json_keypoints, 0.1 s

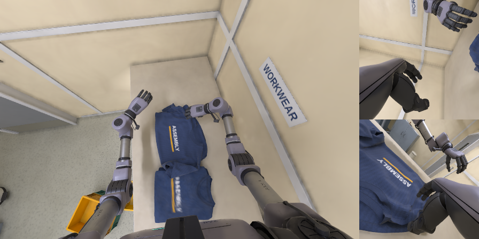R 523 -136 98, 18 10 -98, 0 99 11, 65, tips 15 7 124, 24 87 125, 5 87 125, -14 86 122, -36 87 109. L 630 159 214, 84 -13 -53, -23 80 -56, 52, tips 15 -14 124, 24 -80 125, 5 -81 125, -14 -81 122, -35 -80 110. Base. Camera 216 -6 868, 36 -4 -93, -11 -99 0
{"right": {"points": [501.5, -148.4, 215.4, 522.8, -178.0, 93.5, 522.8, -93.9, 102.4], "thumb": [14.7, 7.0, 124.4], "index": [24.1, 86.6, 125.0], "middle": [5.0, 86.8, 124.9], "ring": [-14.3, 86.5, 121.6], "little": [-36.4, 86.7, 109.3]}, "left": {"points": [528.9, 174.8, 277.1, 621.6, 187.8, 193.9, 637.8, 130.6, 233.7], "thumb": [14.7, -13.9, 124.4], "index": [23.5, -80.3, 125.5], "middle": [5.0, -80.5, 125.3], "ring": [-13.8, -80.5, 121.5], "little": [-35.1, -80.4, 109.5]}, "base": [0.0, 0.0, 0.000]}

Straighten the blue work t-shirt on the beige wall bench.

{"right": {"points": [501.4, -148.5, 215.4, 522.7, -178.4, 93.5, 522.7, -93.6, 102.5], "thumb": [14.8, 6.6, 124.4], "index": [23.9, 86.8, 125.0], "middle": [5.0, 87.0, 124.9], "ring": [-14.1, 86.0, 121.6], "little": [-36.2, 86.7, 109.3]}, "left": {"points": [521.2, 155.6, 267.8, 602.0, 155.8, 172.2, 609.4, 92.7, 205.0], "thumb": [14.8, -13.7, 124.4], "index": [23.4, -80.4, 125.5], "middle": [5.0, -80.0, 125.3], "ring": [-13.6, -80.1, 121.6], "little": [-34.7, -80.6, 109.5]}, "base": [0.0, 0.1, 0.000]}
